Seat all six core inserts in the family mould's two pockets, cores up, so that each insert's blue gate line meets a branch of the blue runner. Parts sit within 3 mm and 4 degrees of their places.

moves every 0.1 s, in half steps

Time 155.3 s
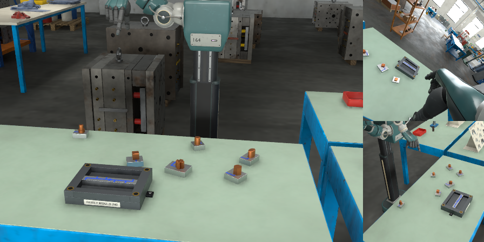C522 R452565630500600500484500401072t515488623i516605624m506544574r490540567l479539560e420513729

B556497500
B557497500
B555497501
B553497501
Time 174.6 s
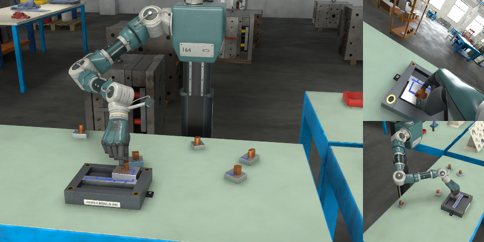C522 R460655547513599494484496401012t515529624i515564626m507545562r490543556l478541551e413610645

R504510501501500496500
R504508501498500494500
R506504500
R509500501
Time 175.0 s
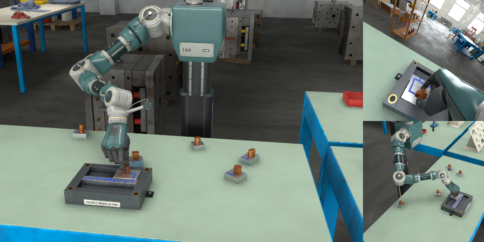C522 R460658547516599494484497401012t515528624i515564626m507545562r490543556l478541551e414611646

R509496501
hold
hold
R505498502t504521493i504476491
R505498502500500500500t501500500i500499500
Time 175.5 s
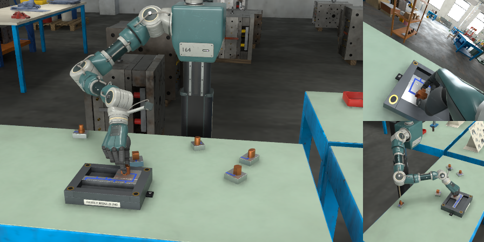C522 R461658547516599494484496401012t514528624i515564626m507545562r490543556l478541551e414611646

Rt500499500i500501500
R505498502t500499500i500502500
Rt500499500i500502500
Rt500498500i500502500
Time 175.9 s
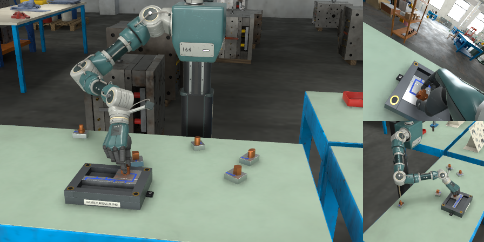C522 R462658547516599494484496401016t514525624i515568626m507545562r490543556l478541551e414611645

Rt501493499i500507499m500499504r500500503l500499503
Rt501492500i500508499m500498507r500499503
Rt501494500m500499508r500498507l501498506
R499500503m500500506r500499503l500499503
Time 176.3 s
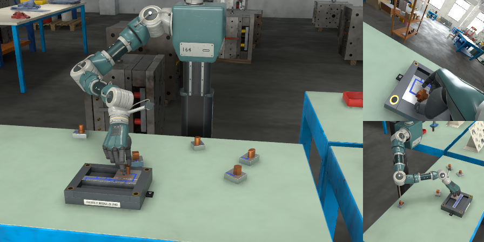C522 R461658547516599494484497401027t515518624i515576625m507543570r490541561l479540555e414611645

Rm500500505
Rr500500502l500500502
Rt500501500i500499500
hold
